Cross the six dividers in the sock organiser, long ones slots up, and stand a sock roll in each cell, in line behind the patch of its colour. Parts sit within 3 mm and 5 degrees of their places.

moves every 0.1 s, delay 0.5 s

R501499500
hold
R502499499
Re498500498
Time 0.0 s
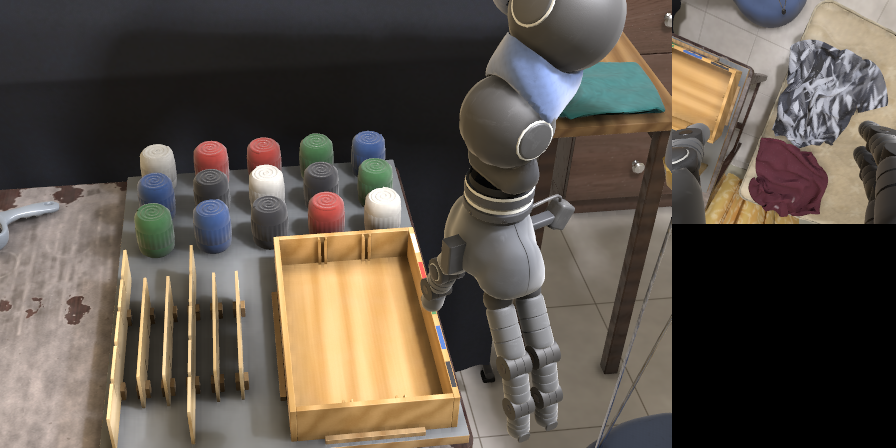C538 R536669421500600499543499410152t500408677i515590678m485590678e523553528

hold
Re497499498
R501500500e497499497
Re496498497
R502500500e495498497
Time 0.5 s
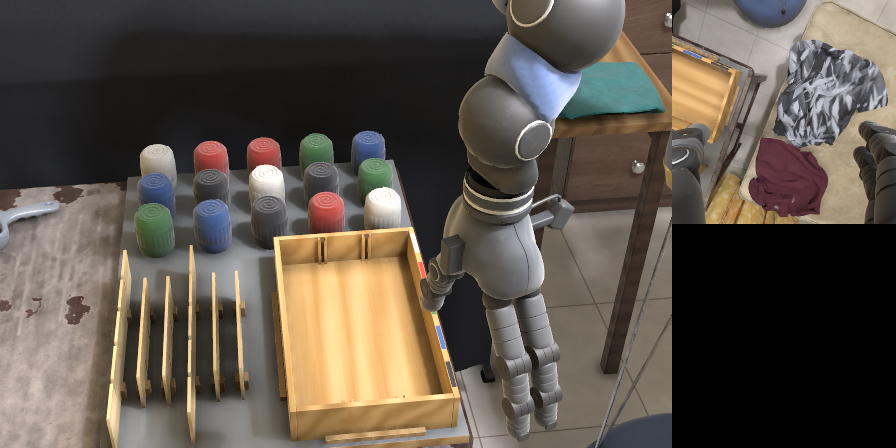C538 R536669421501600499543499410152t500408677i515590678m485590678e523553528

R502500500e495497497
Re495497496
Re495496496
Re495495496
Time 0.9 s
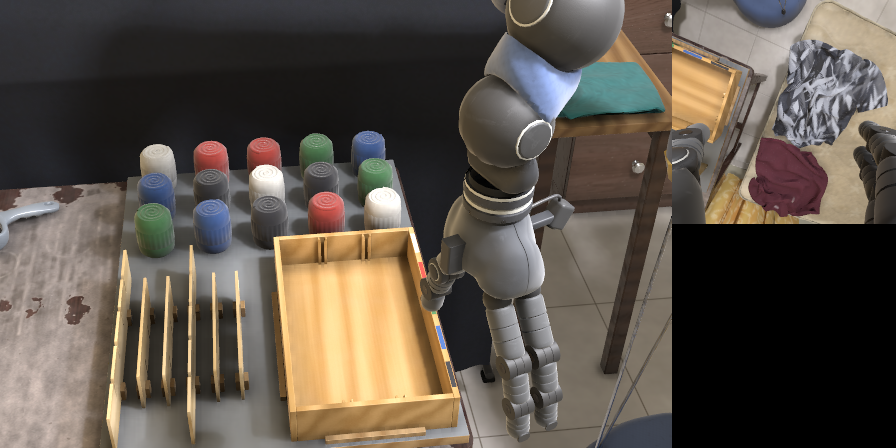C538 R536669421500600499543499410152t500408677i515590678m485590678e522551527

Re495495496
Re495495496
Re494495496
Re494494495
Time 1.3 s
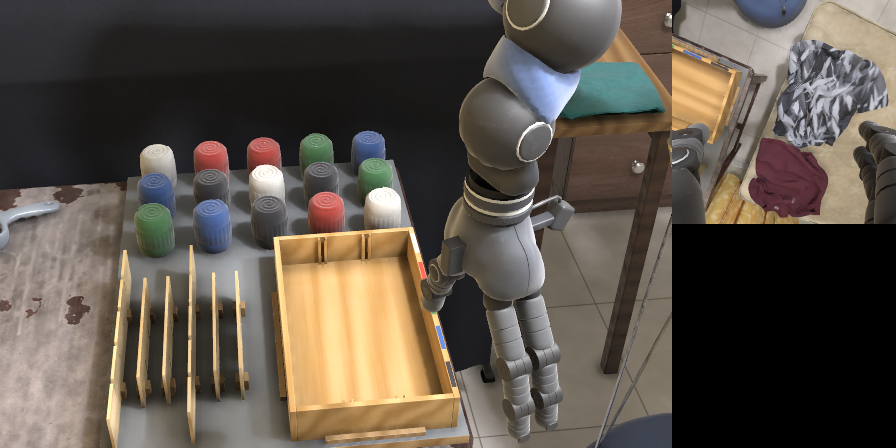C538 R536669421500600499543499410152t500408677i515590678m485590678e520549526

Re494494495
Re494494495
Re494494495
Re495494495
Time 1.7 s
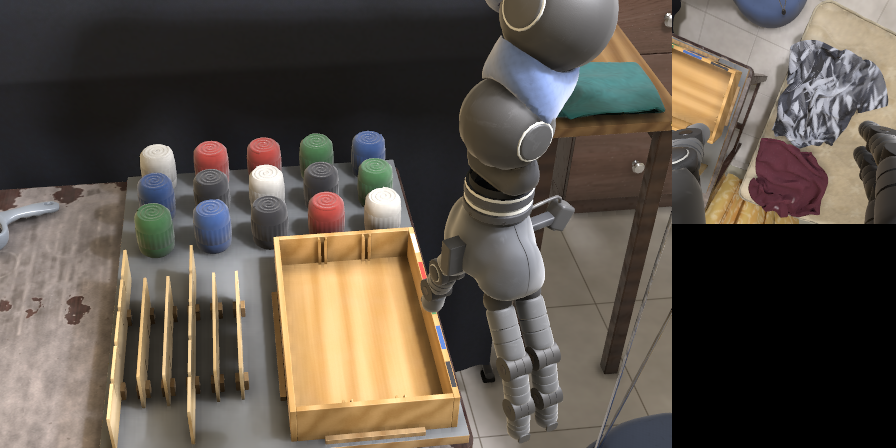C538 R536669421500600499543499410152t500408677i515590678m485590678e519546524

Re495495495
Re495494495
Re495494495
Re495495495
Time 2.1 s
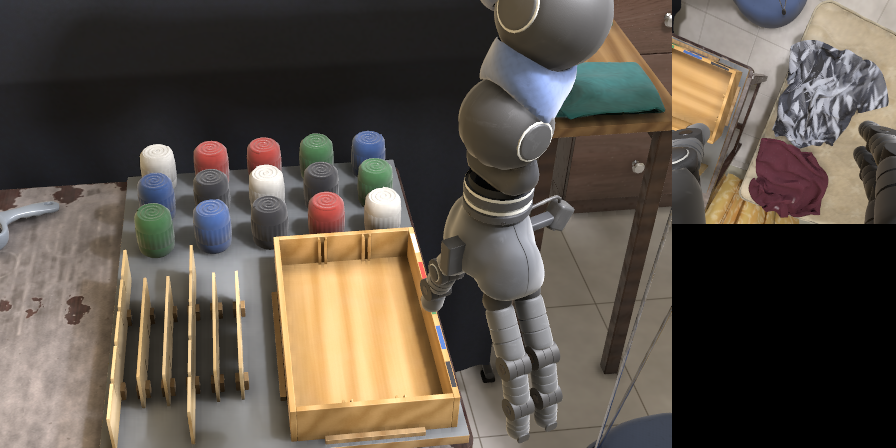C538 R536669421500600500543499410152t500408677i515590678m485590678e516542522

Re496495495
Re496495495
Re496495495
Re496494495
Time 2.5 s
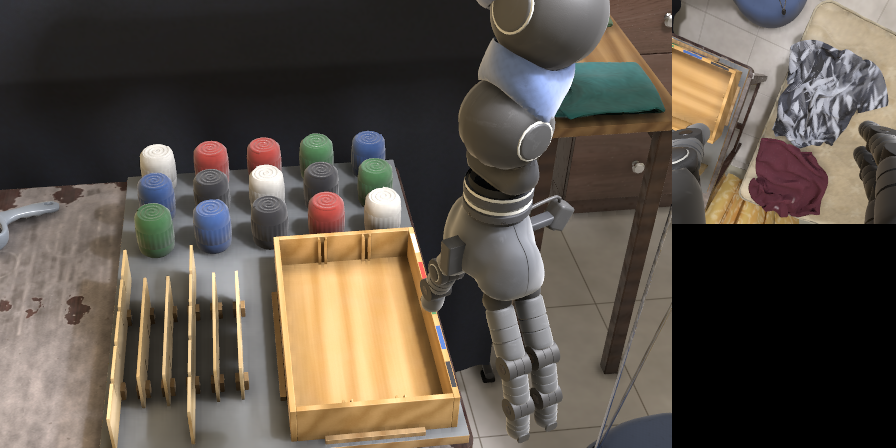C538 R536669421501600500543499410152t500408677i515590678m485590678e515538520

Re496495495
R502498500e496495495
Re497494495
Re497495495
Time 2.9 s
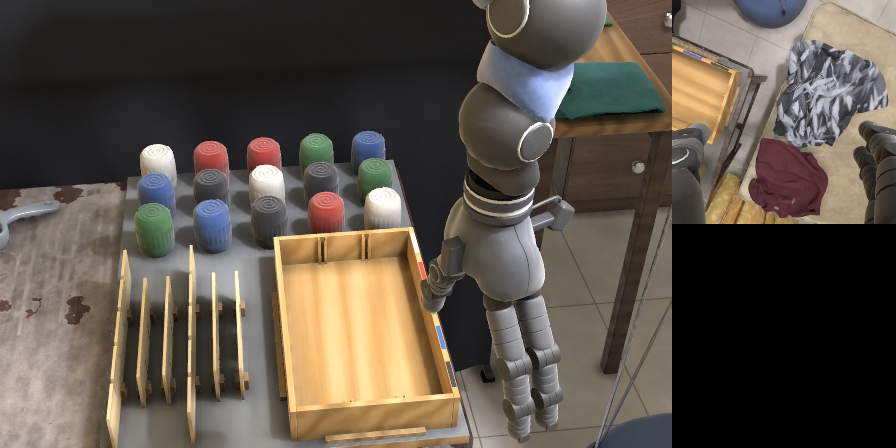C538 R536669421500600500543499410152t500408677i515590678m485590678e513535518

Re497496496
Re497496496
Re497495495
Re498494495
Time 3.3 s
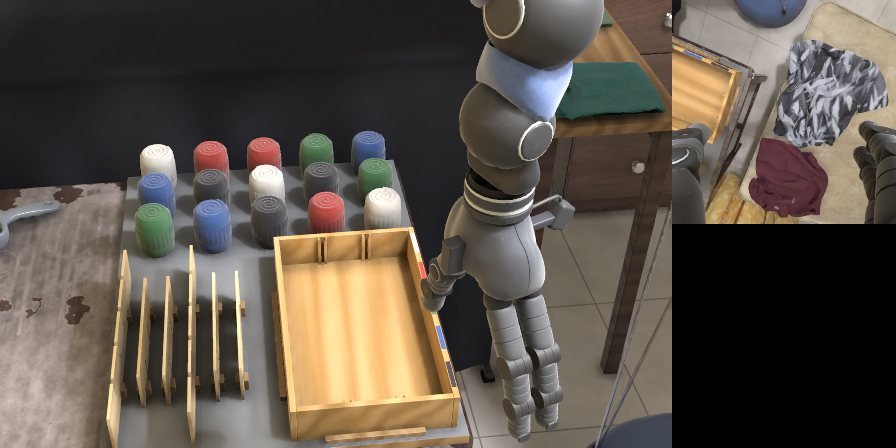C538 R536669421500600500543499410152t500408677i515590678m485590678e512532516

Re498496496
Re498498497
Re498497497
hold
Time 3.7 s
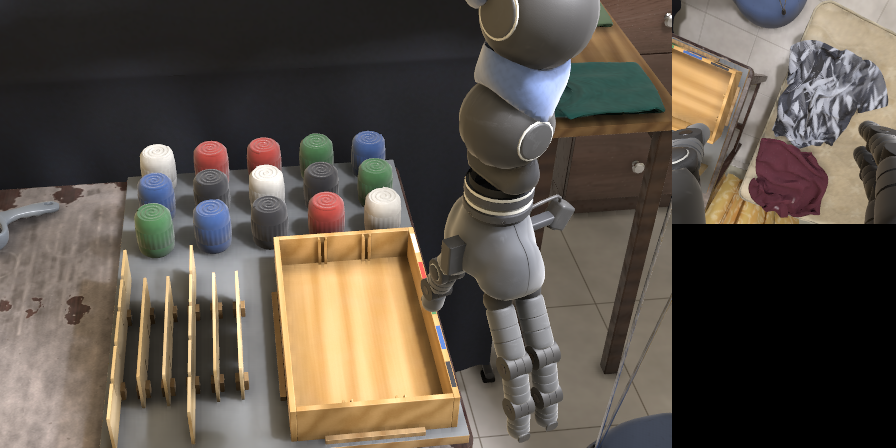C538 R536669421501600500543499410152t500408677i515590678m485590678e511529514

R501498500e499499498
Re499499498
R501497499
Re499500498
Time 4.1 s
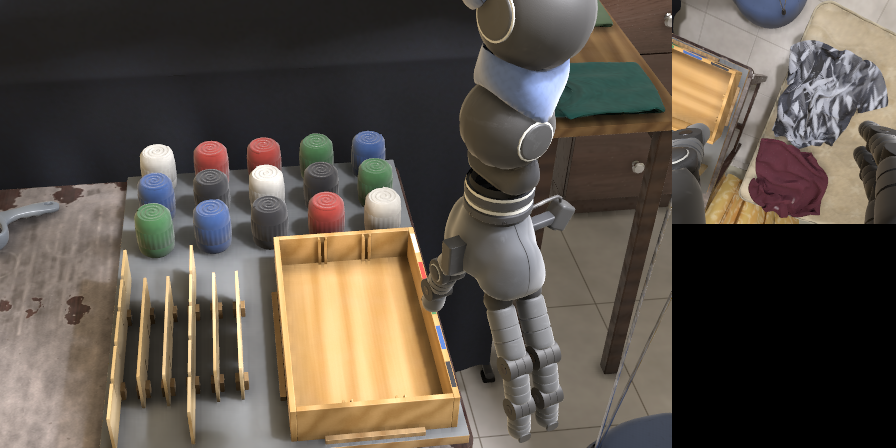C538 R536669421501600499543499410152t500408677i515590678m485590678e510526512

hold
hold
hold
hold
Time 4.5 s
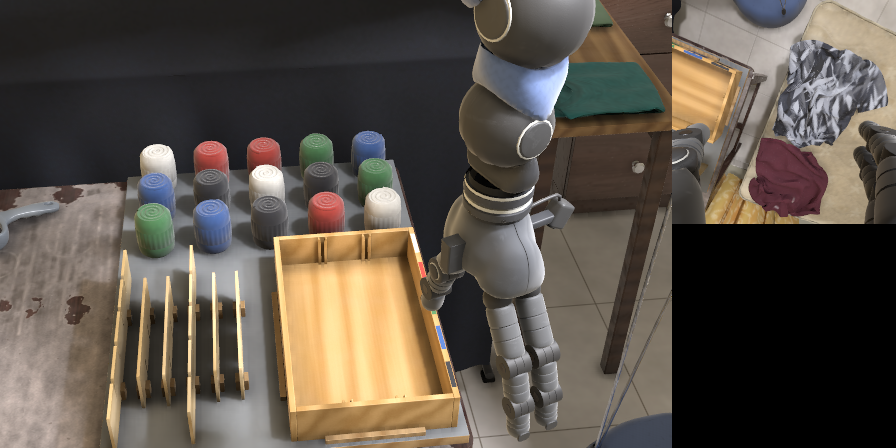C538 R536669421500600499543499410152t500408677i515590678m485590678e510525511

hold
hold
R501498500
R500498502 B500500502
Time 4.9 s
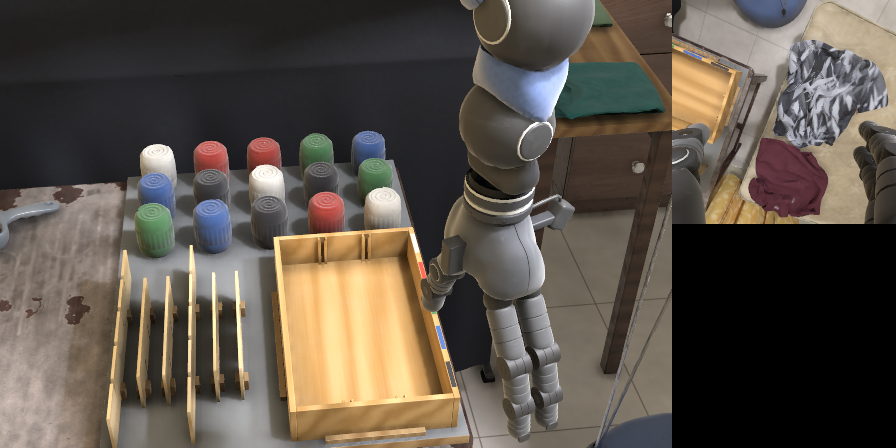C538 R536669421500600499543499410152t500408677i515590678m485590678e510525511

R498499504500501500500 B500500504
R497499505 B500500505
R496499506500501500500 B499500507
R495498508500502500500 B499500509
R493498510500502500500 B499501511
R491499511500503501500 B499501512
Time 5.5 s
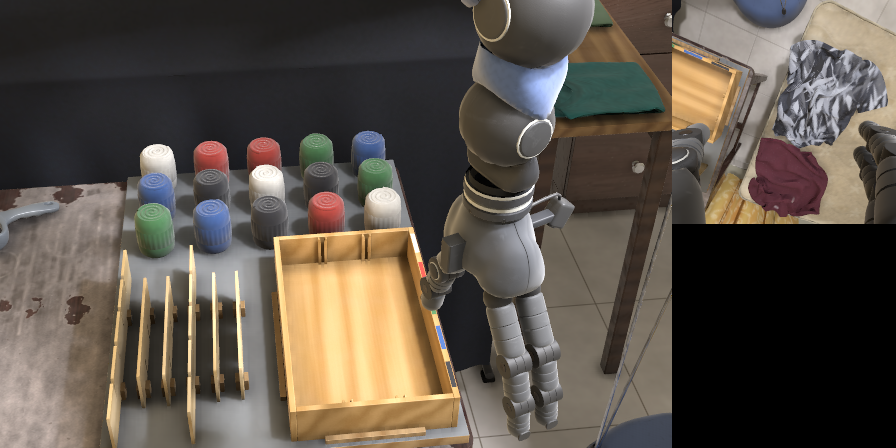C538 R536669422500600499543499410152t500408677i515590678m485590678e509524511

R491499512500503501500 B499500513
R490499514500503500500e494500513 B499500515
R488499516501503500500e494497514 B499501517
R487498517501503500500 B499501518
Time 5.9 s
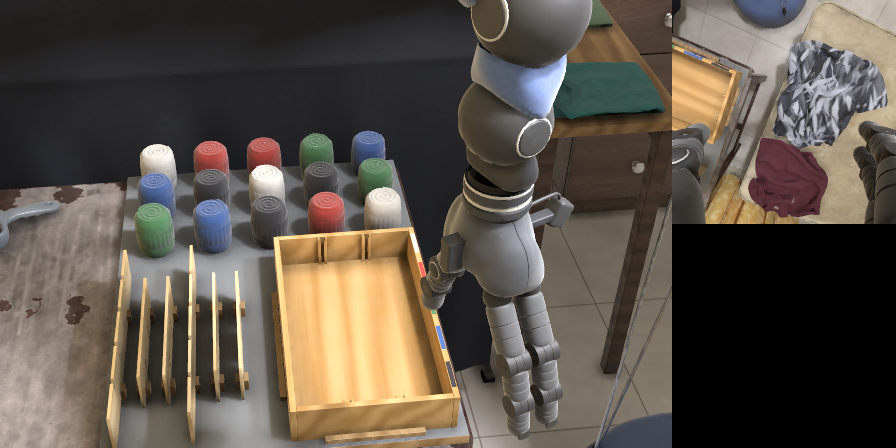C538 R536669422501600499543499410152t500408677i515590678m485590678e508525511

R486498518500504500500 B499500518
R486499519500504500500 B498500520
R485499521500504500500 B498501521
R485499521500505500500e491499521 B499501521
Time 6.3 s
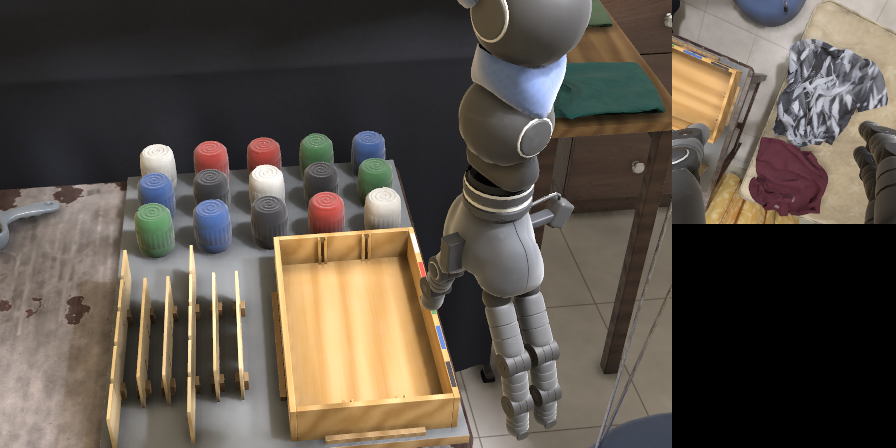C538 R536669422500600499543499410152t500408677i515590678m485590678e507524509

R484499521500505500500 B499501522
R483499521501504500500 B498500523
R483499522501504500500 B498500524
R483498523500505500500 B498501524
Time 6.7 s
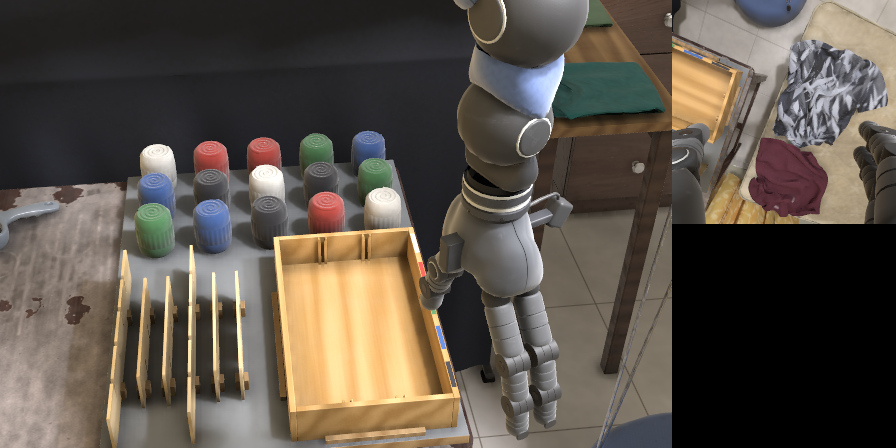C538 R536669422500600499543499410152t500408677i515590678m485590678e504524509

R483498523500505501500e490499524 B498501524
R483499523500505501500e491498523 B498501524
R483499523500505500500e490500525 B498501524
R483499523501505500500e490501524 B499500523
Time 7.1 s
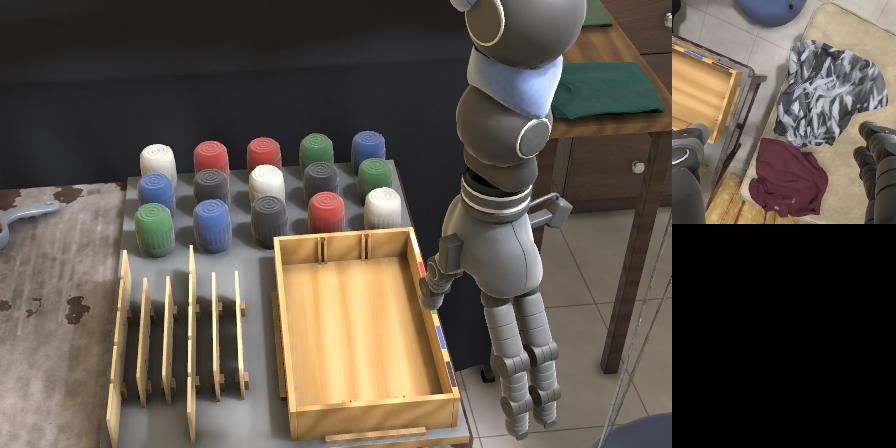C538 R536669422501600499543499410152t500408677i515590678m485590678e502523507

R483498522501504500500e490501524 B499500523
R483499522500504500500e490501525 B498501523
R484499521500505500500 B498501522
R486498520500504500500 B498501521
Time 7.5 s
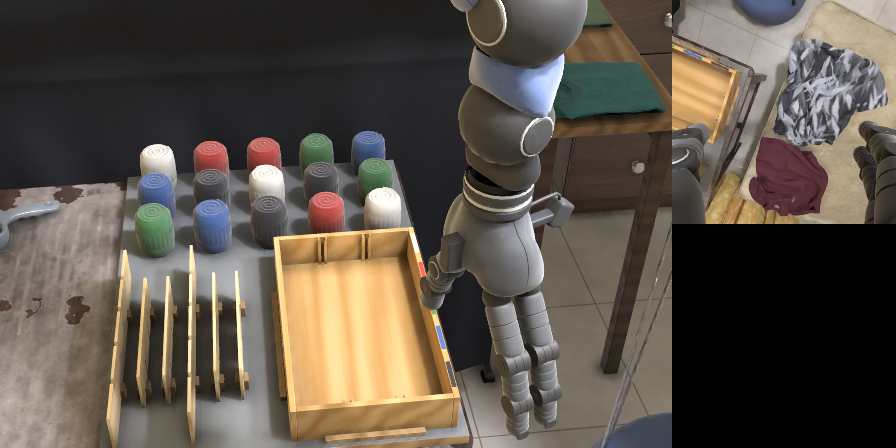C538 R536669422500600499542499409152t500408677i515590678m485590678e499522506

R486498520500504500500 B498501521
R487499519501504501500 B499500520
R487499518501504501500e493500518 B499500518
R487499516500503500500e493499519 B499500517
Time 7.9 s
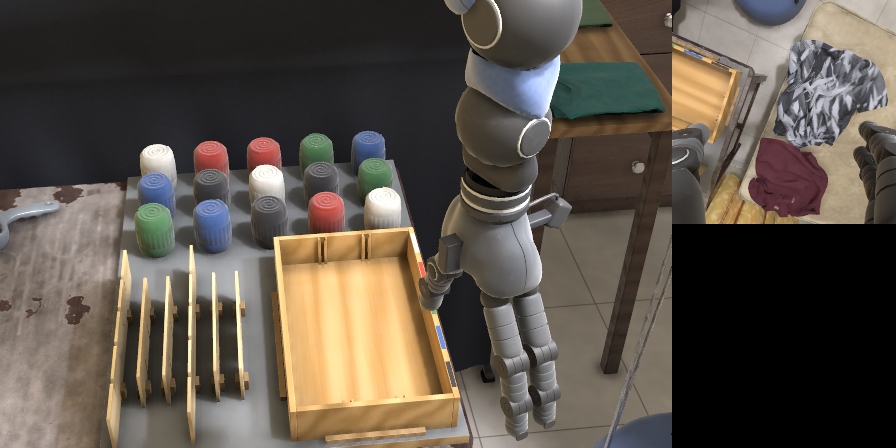C538 R536669422501600499542499409152t500408677i515590678m485590678e497522504

R489499515500503500500e493500518 B499501516
R491498514500503500500 B499501515
R492498513500503500500 B499500513
R492498511 B499500511
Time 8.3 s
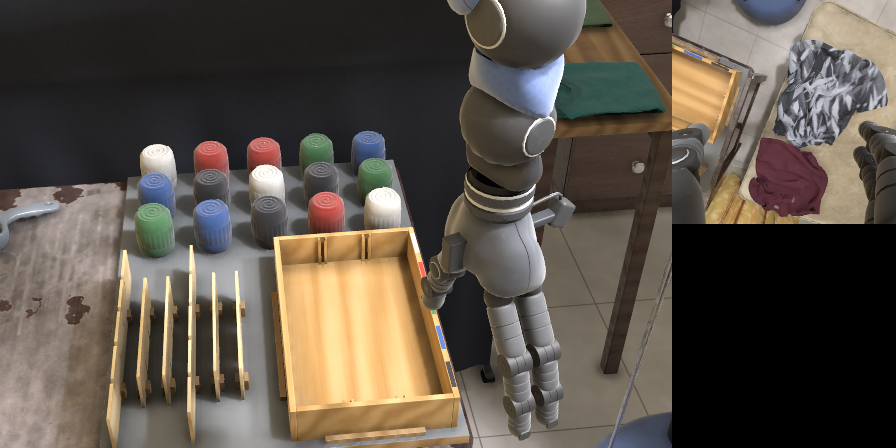C538 R536669422500600499542500409152t500408677i515590678m485590678e495522503

R493499510500502500500 B499500510
R495499508 B499500509
R497499506 B500500507
R499498504501501501500 B500500504
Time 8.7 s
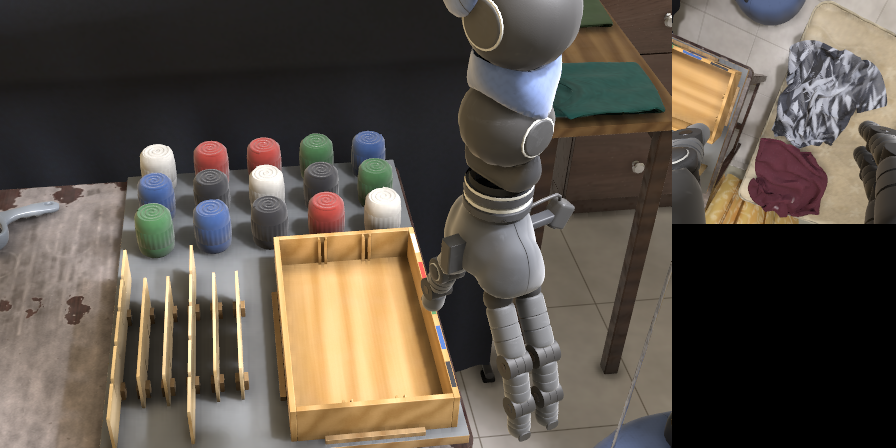C538 R536669421501600499543499410152t500408677i515590678m485590678e494522503

R500498503 B500501503
R501499502
hold
hold
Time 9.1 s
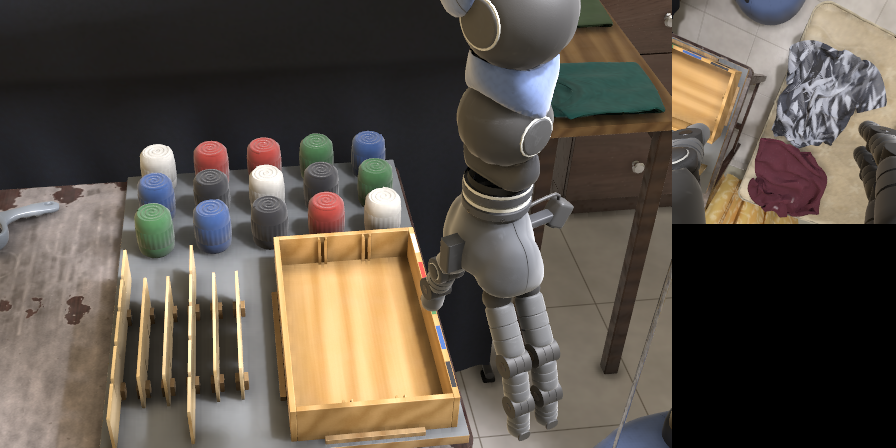C538 R536669421501600499543499410152t500408677i515590678m485590678e493522502

R501498500
hold
hold
hold
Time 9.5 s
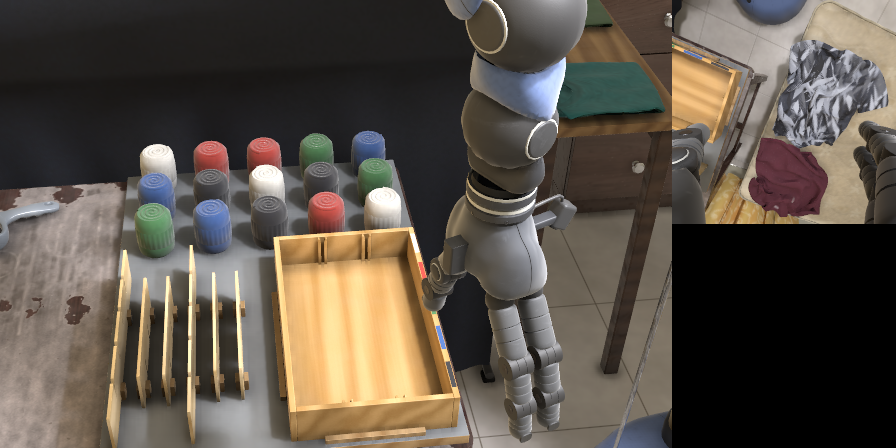C538 R536669421500600500543500410152t500408677i515590678m485590678e494522501

R494501509t500507500i500493500m500493500e492512515
R486503518500499500500t500512500i500488500m500488500e484523532
R477505529500496500500t500511500i500489500m500489500e480532546
R470507536500494500500t500509499i500490499m500490499e480536555
R467509539500491500500t500507499i500489499m500489499e484530556
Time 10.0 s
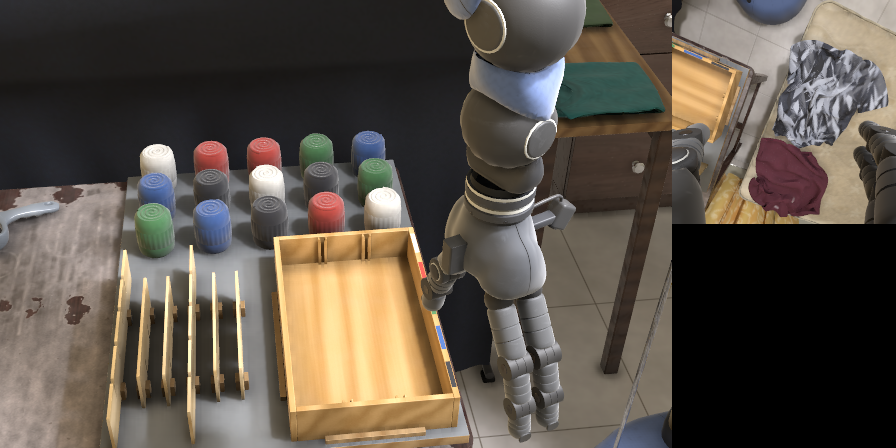C538 R536669421500600500543500410152t500408677i515590678m485590678e494522501

R466509540500487500500t500506500i500489500m500489500
R467508539500485500500t500506500i500488500m500488500
R468508538500484501500t500507500i500487500m500487500e494519553
R467509539500484501500t500508500i500488500m500488500
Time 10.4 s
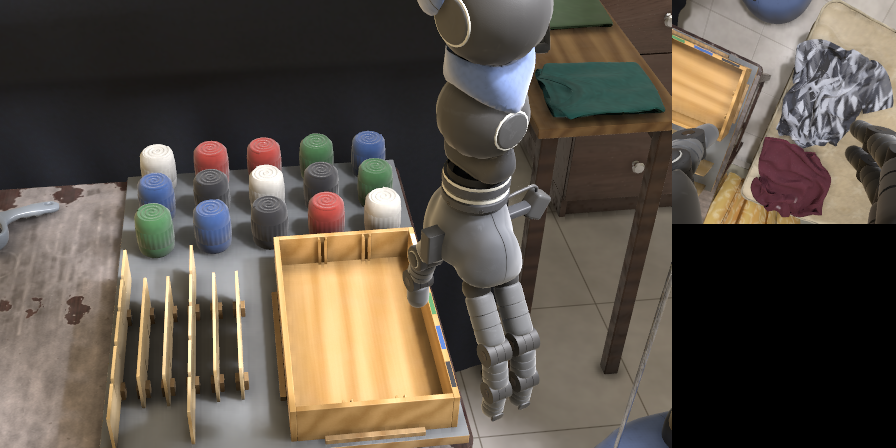C538 R528671431500600500547500412136t500420677i515578679m485578679e486534520

R466509541500484500500t500508500i500488500m500488500
R466508540500483500500t500509500i500488500m500488500
R467509540500483501500t500509500i500488500m500488500
R467508539500483501500t500510500i500488500m500488500e505515544
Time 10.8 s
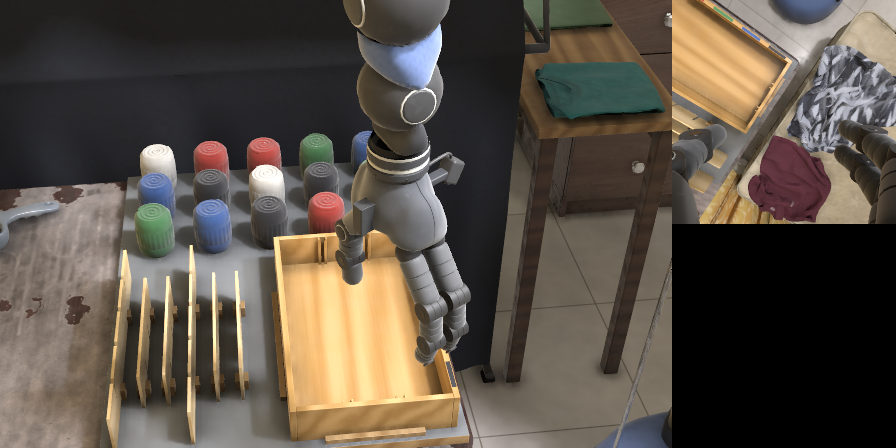C538 R512675448501600500564499423114t500428677i515564678m485564678e483541544

R466508539500483500500t500510500i500488500m500488500e506514542
R466508540500484500500t500509500i500488500m500488500e507509539
R466508540500484501500t500511500i500488500m500488500e507502535
R467510540500483501500t500512500i500488500m500488500e508510534
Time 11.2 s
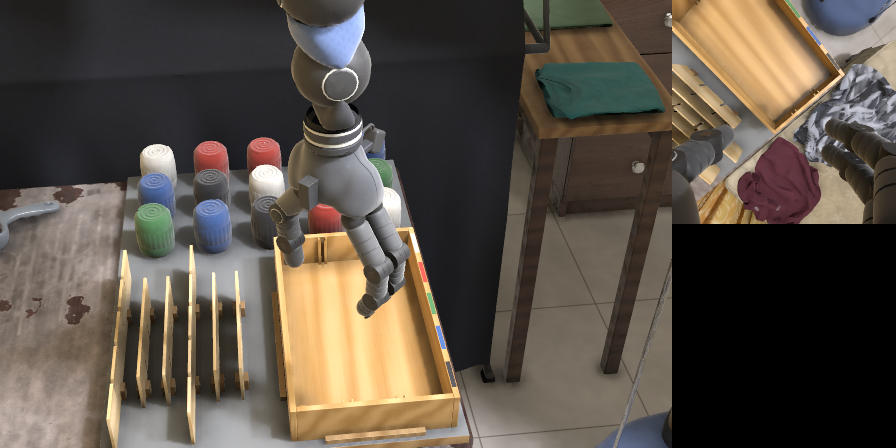C538 R497680466501600500581499442089t500438677i515549678m485549678e483546565

R466508539500483501500t500512500i500488500m500488500e509513532
R466510540500483501500t500512500i500488500m500488500
R466510539500484500500t500512500i500495500m500495500
R468513539500485500500t500512500i500495500m500495500
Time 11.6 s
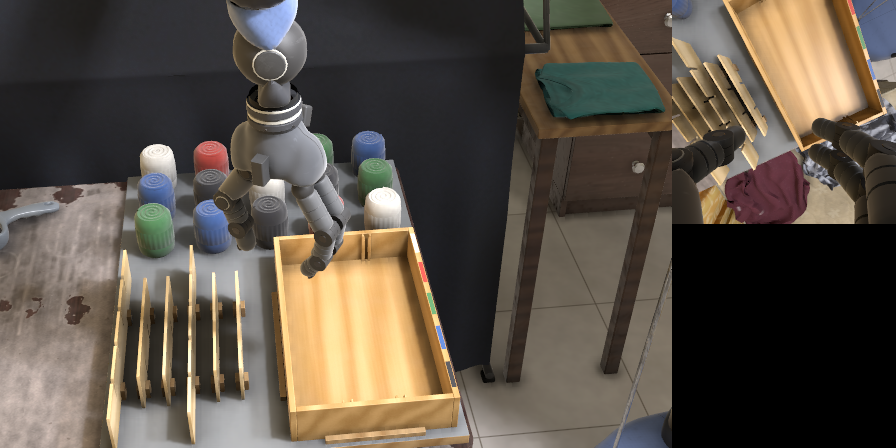C538 R481684484502600500594498465063t500450677i515535678m485535678e486549583

R469517537500487501500t500512500
R473524533500490501500t500502499i500497499m500497499
R478529526500493501500t500508497i500492497m500492497
R487527516t500502500i500499500m500499500
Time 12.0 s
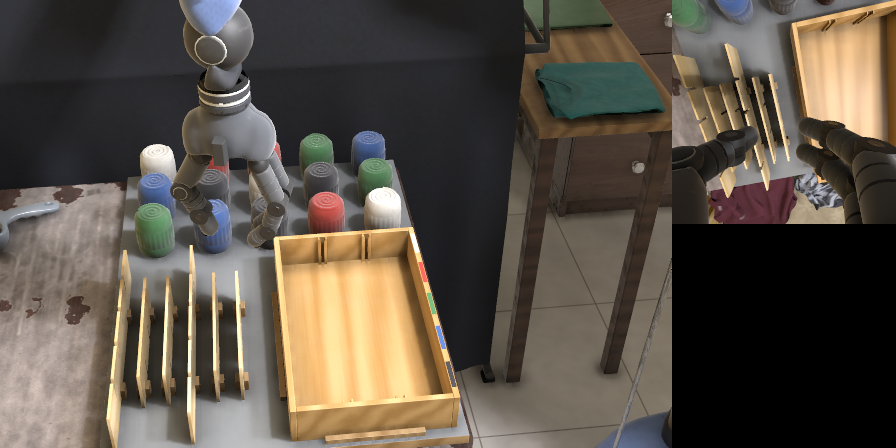C538 R465689502502600500600498490034t500465677i515521678m485521678e491553597

R495520507t500508498i500496499m500496499
R500509502t500512496i500493497m500493497
R502501501500500501500t500499501i500502501m500502501
Rt500501500i500499500m500499500
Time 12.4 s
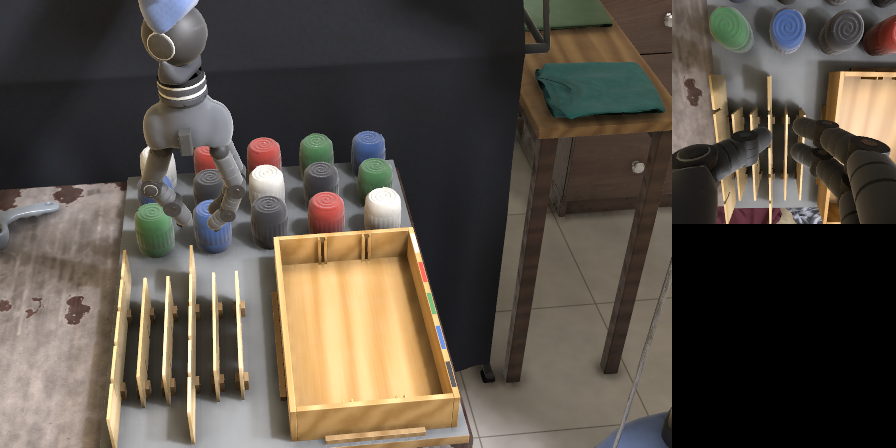C538 R452699518502600500600498508020t500475676i515518678m485518678e492556601

Rt500495504i500507503m500507503
hold
Rt500498501
R502498500t500499500
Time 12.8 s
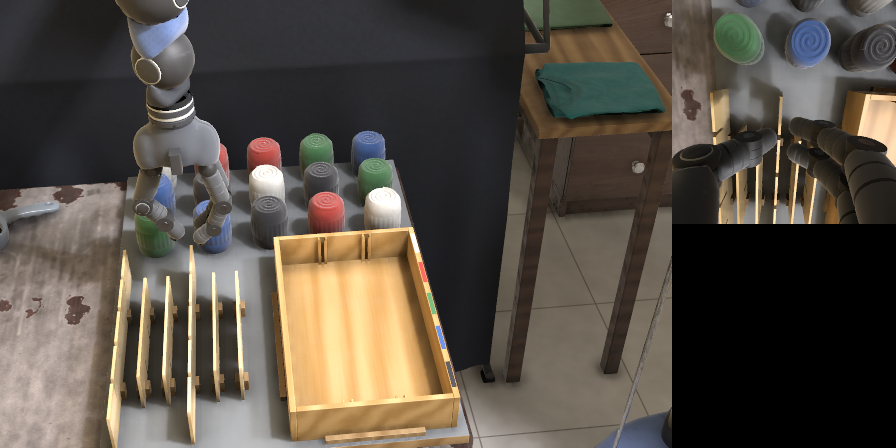C538 R449707521502600501599498510003t500486673i515511675m485511675e492558599

R503497500
hold
hold
R501498500
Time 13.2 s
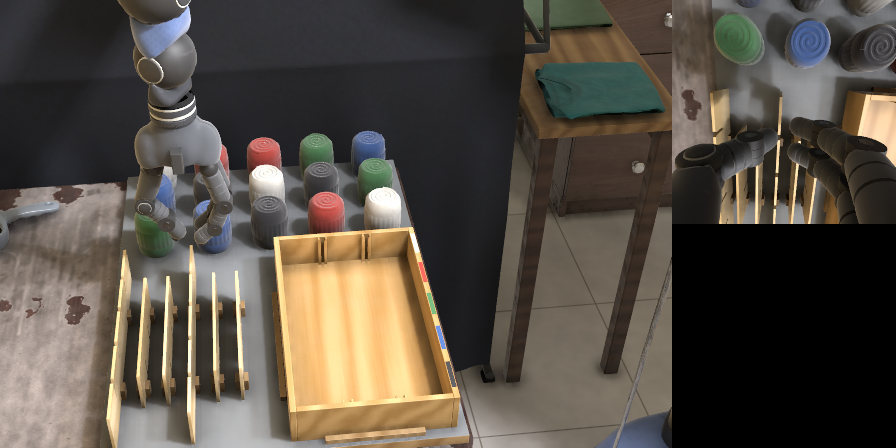C538 R449707521501600500599499510014t500481677i515517678m485517678e492558599

hold
R500501500500500501500
R497507501500500502500
R496516502500500502500
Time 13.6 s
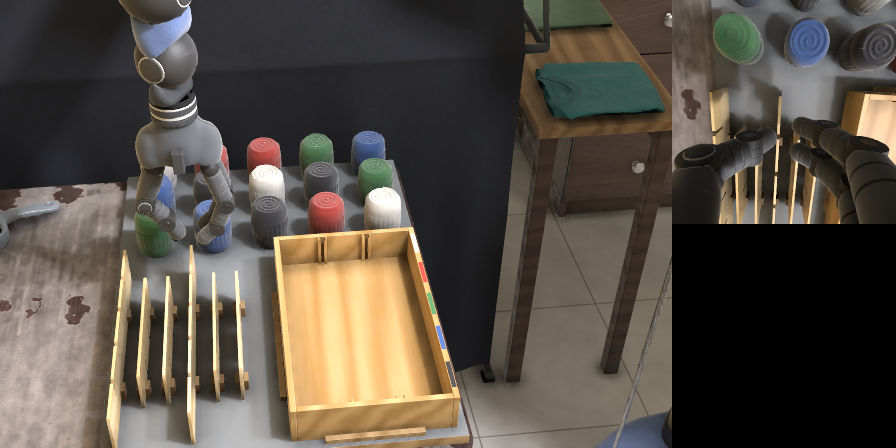C538 R449707521501600500599499510015t500480677i515518678m485518678e492558600

R499526502
R501528501
R502520500
R501513501500500501500
R502510500
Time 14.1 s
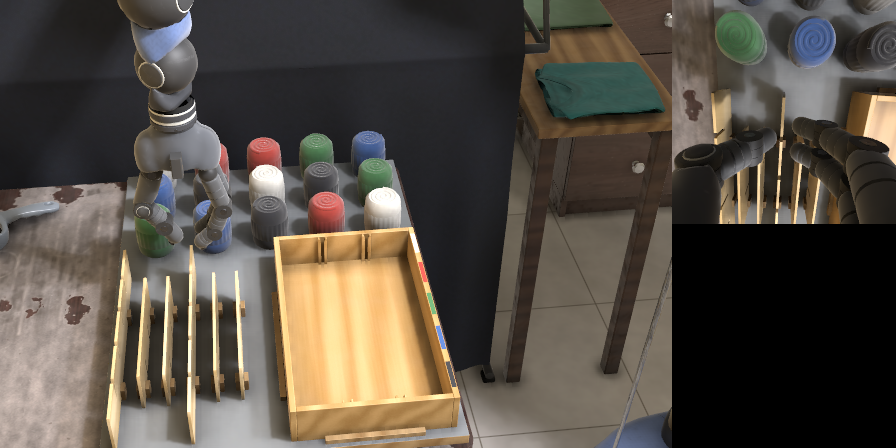C538 R447711521499600501599500510015t500480677i515518678m485518678e491559598

R502508500t500505500i500495500m500495500
hold
R501500500t500505500i500494500m500494500
Rt500505500i500494500m500494500
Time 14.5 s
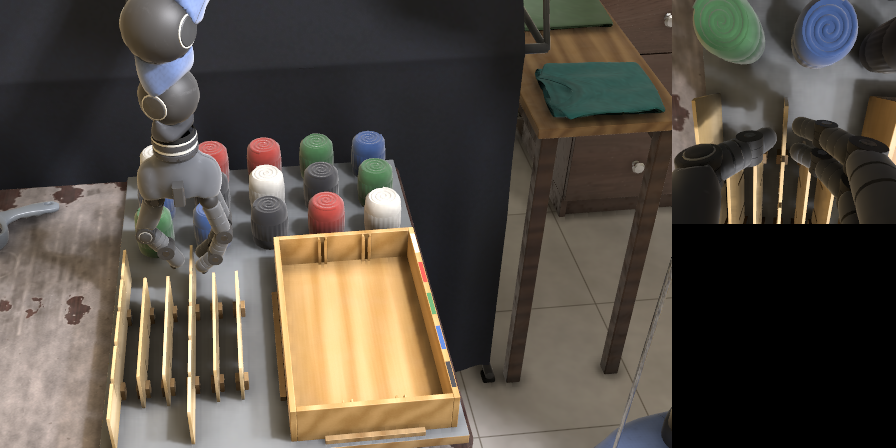C538 R447721522499600501599501510015t500480677i515518678m485518678e490563593

Rt500505500i500494500m500494500
Rt500505500i500495500m500495500
Rt500508496i500494497m500494497
Rt500516491i500487493m500487493
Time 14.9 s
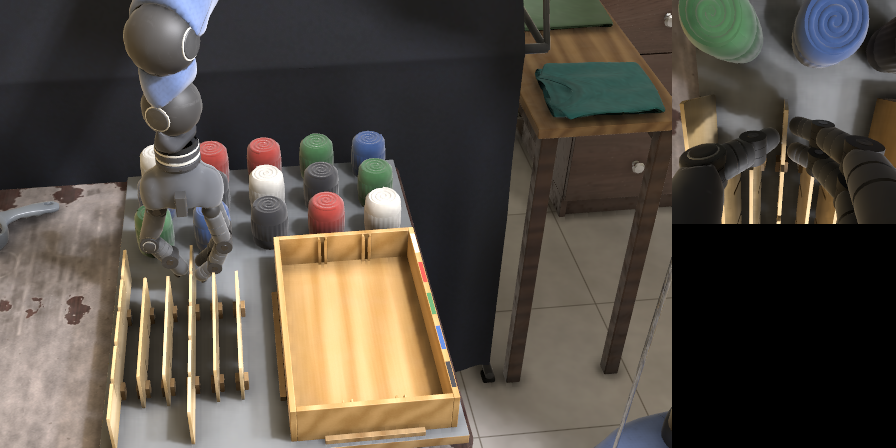C538 R447724521499600501599501510006t500485677i515513678m485513678e489564591

Rt500523487i500482490m500482490
hold
Ri500482492m500482492
R501497501
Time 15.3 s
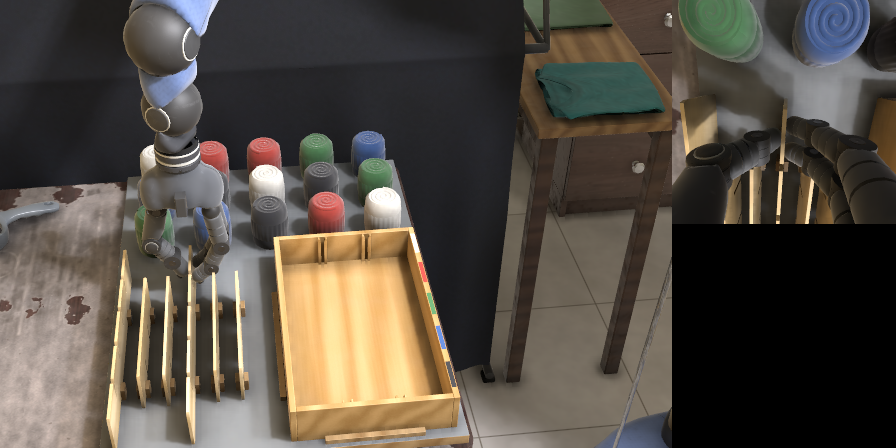C538 R447724521499600501599501510000t500488677i515510679m485510679e489564592

hold
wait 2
R501494501
R501489501
R502483500
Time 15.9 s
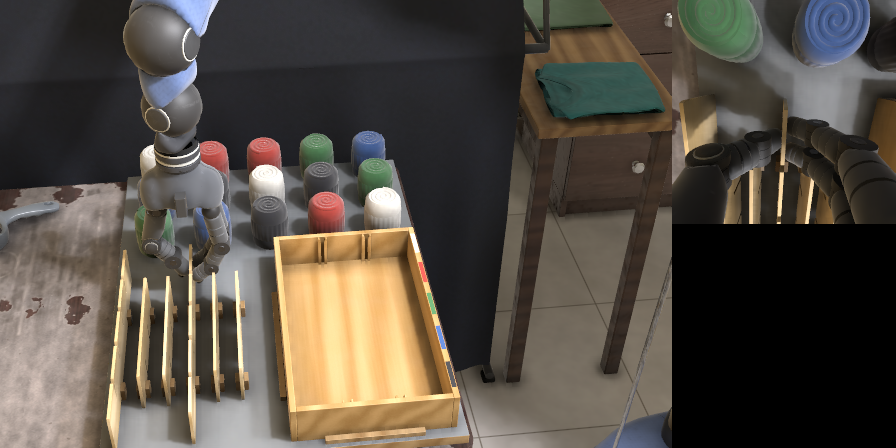C538 R447724522499600501599501510000t500489676i515509678m485509678e489564592

R502477499
R502467500
R503459500
R516461501
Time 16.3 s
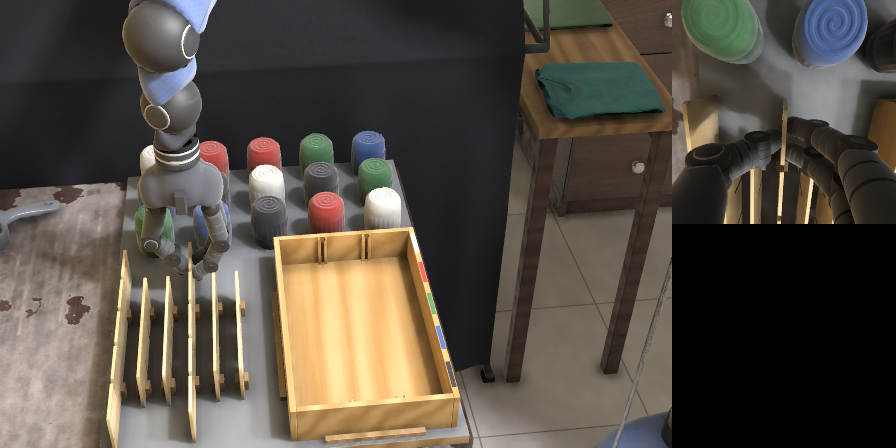C538 R447722522499600501599501510000t500489676i515509678m485510678e490563593

R530470503500500499500
R541483505
R548495505499500499500
R552500505499500498500
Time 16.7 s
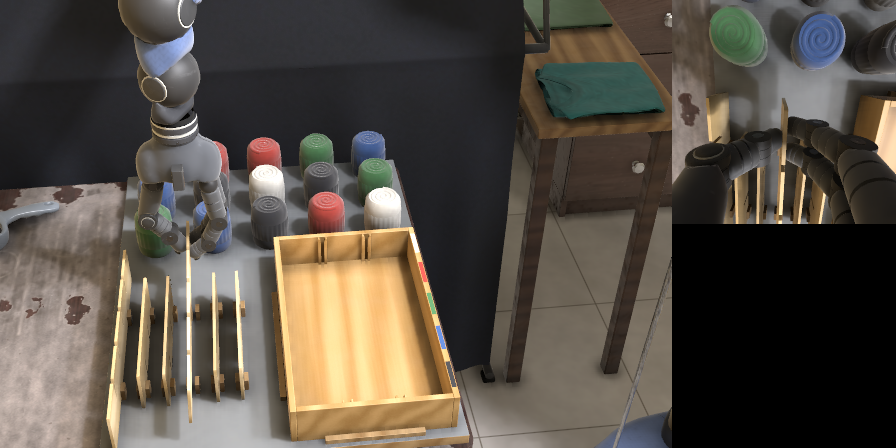C538 R448709522498600501599501510000t500489676i515509678m485510678e492559600

R552500506499500498500
R551500506498500498500
R551500506498500497500
R551500506
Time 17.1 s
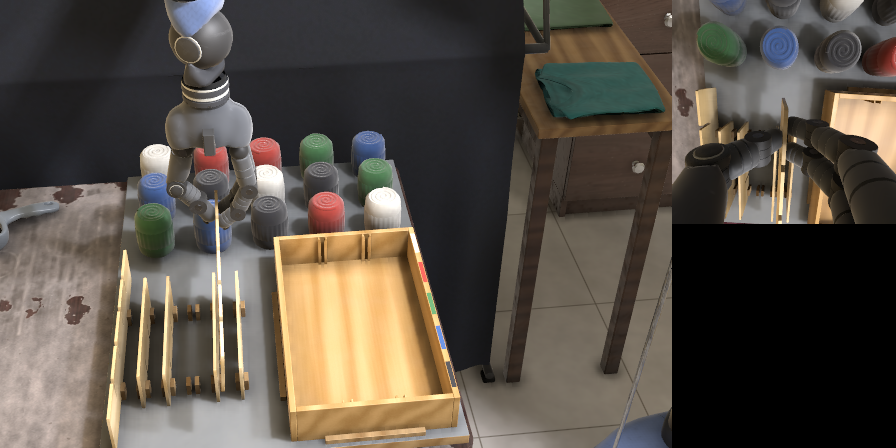C538 R464701523499600500599501510000t500489676i515509678m485509678e497558611

R550502506499500498500
R548506505498500498500
R543509505
R532510504
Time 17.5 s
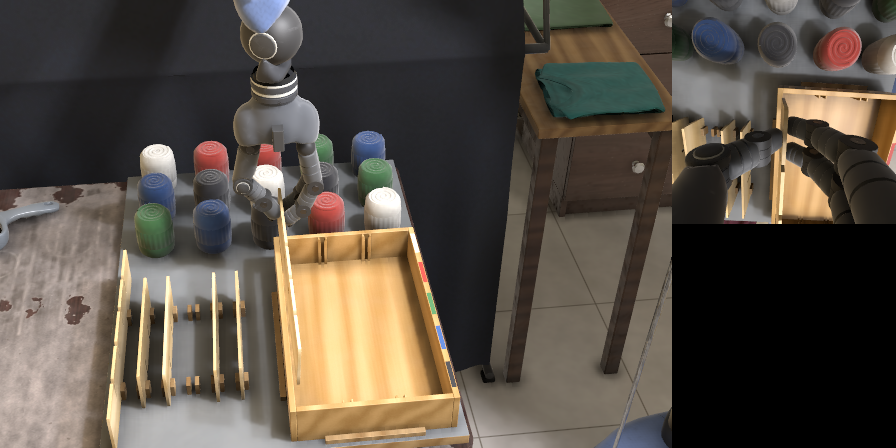C538 R486702526501600498599499510000t500489676i515509678m485509678e501558618

R521508502
R511503501
Rm500481491
hold
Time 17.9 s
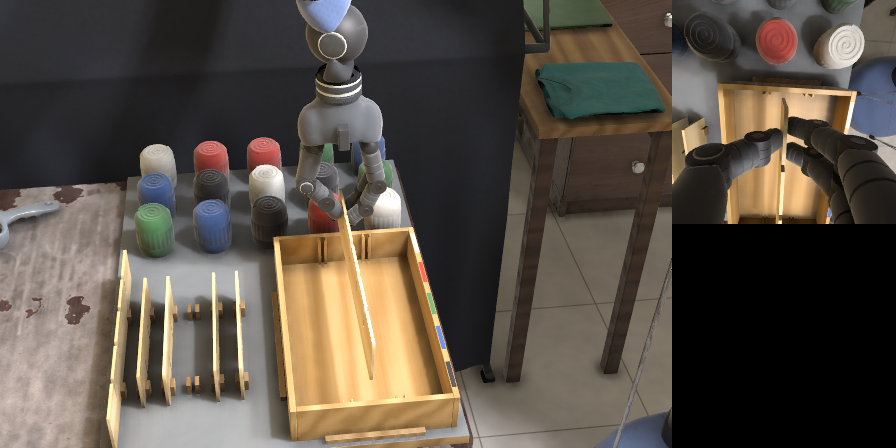C538 R507705528502600497599498510000t500489676i515509678m485509678e503559621

R501499500
hold
hold
hold
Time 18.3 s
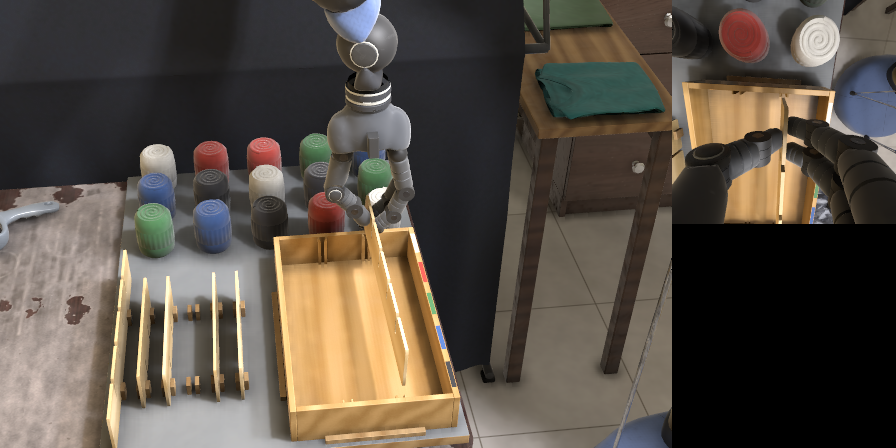C538 R512708528503600496599497510000t500489676i515509678m485509678e502559621

R501499500
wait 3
R501502500499500498500
R501506501499500496500
R501507502499500497500
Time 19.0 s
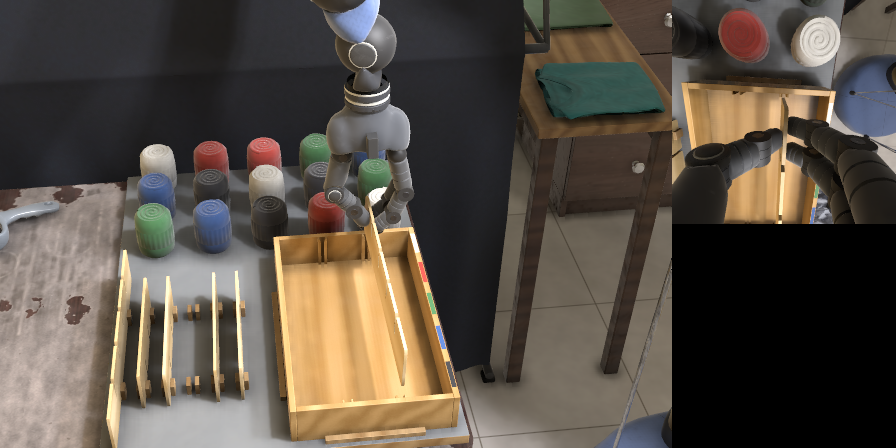C538 R512708528503600496599497510000t500489676i515509678m485509678e502560621

R501506501
R501504501
R502502502
R502501502501501501500
R502501500502501501500
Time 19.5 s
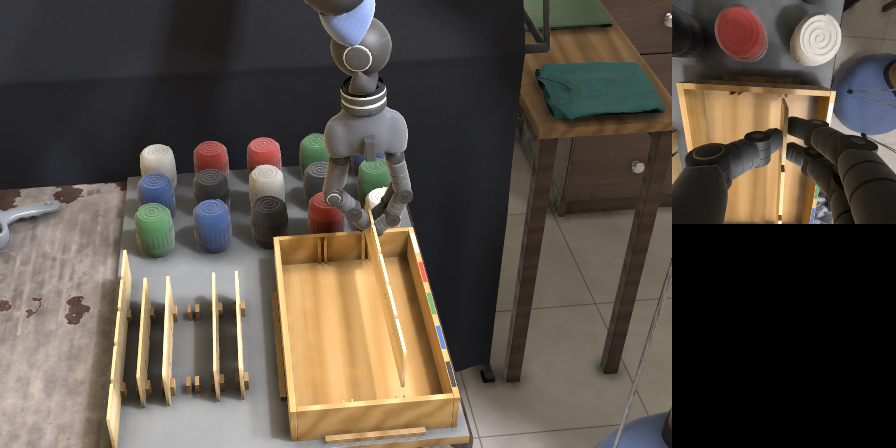C538 R512710528507600496599494510000t500489676i515509678m485509678e502560620

R502502499503500500500
R501504499503499500500
R501507499503500501500
R501509499
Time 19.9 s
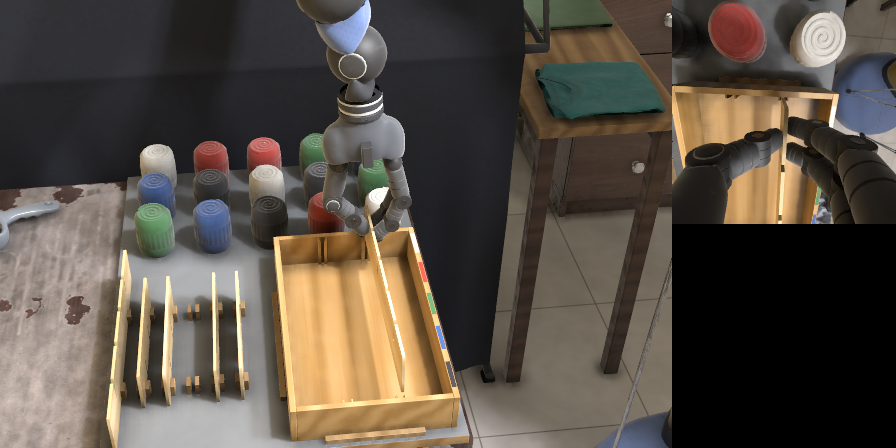C538 R512712529507600495599494510000t500489676i515509678m485509678e501560619

R501511500501500500500e494501488
R501512500
R501511500499500500500
R502510501
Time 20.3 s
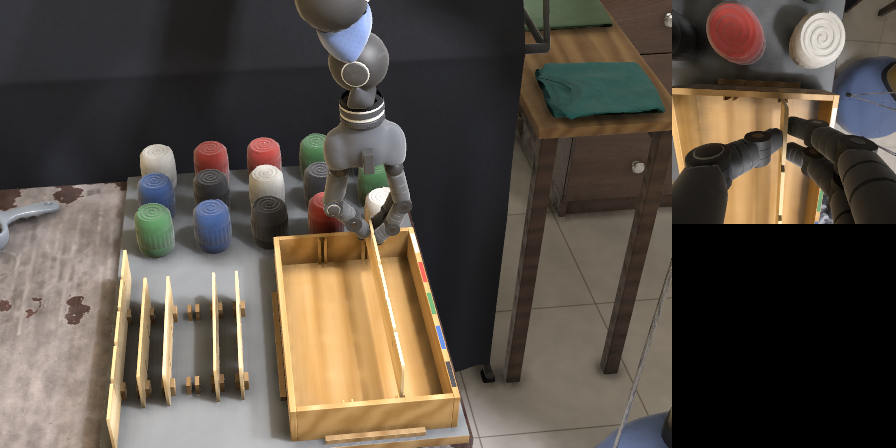C538 R512714529506600500599494510000t500489676i515509678m485509678e499562614

R502506502
R501503501499500500500
hold
hold
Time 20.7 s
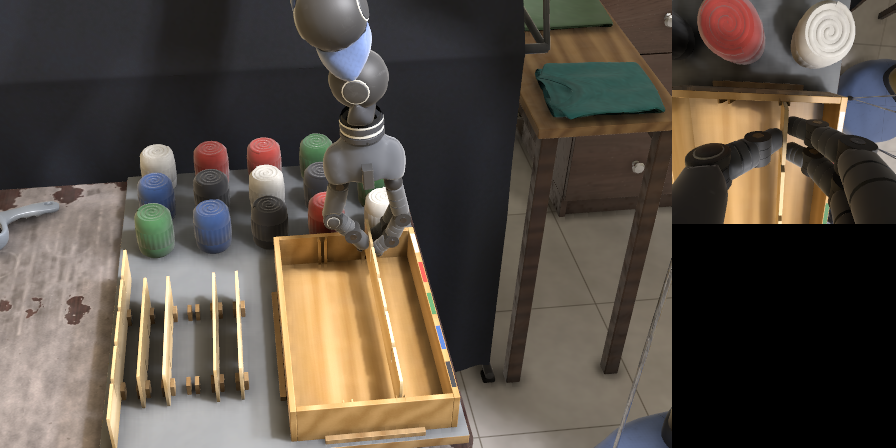C538 R512720528506600501599493509000t500489676i515509678m485509678e497563610

hold
Rt500511495i500491496m500490495
Rt500499500i500499500m500499500
Rt500498500i500501500m500501500
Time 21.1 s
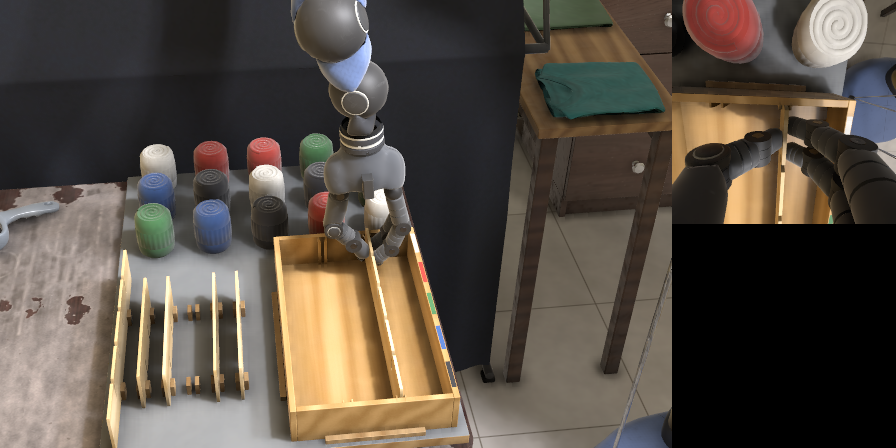C538 R512723529507600500599493509000t500489676i515509678m485509678e496564609

R501496500t500498500i500503500m500503500
R501488500t500497500i500504500m500504500
R500479500t500494500i500507500m500508500
R490472498m500506500
R477471497500500501500t500497500
R464482496
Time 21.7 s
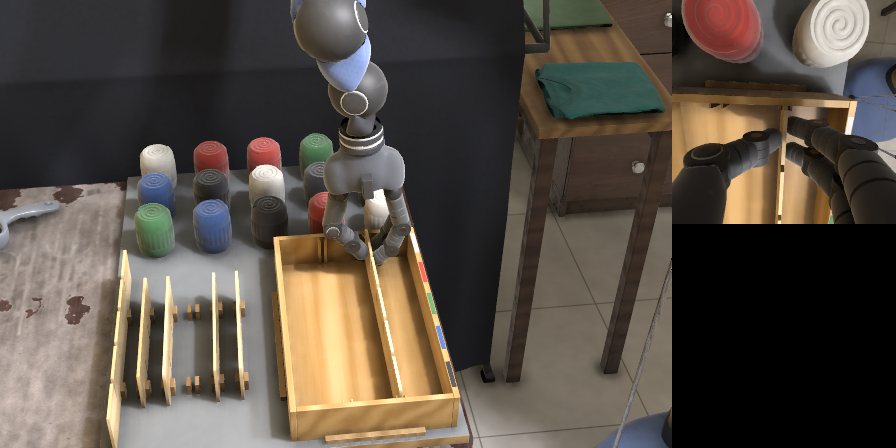C538 R512723529507600500599493509002t500486676i515511678m485511679e497563609

R453494494
R450500493501500501500
R449500493501500502500
R450500494500499503500
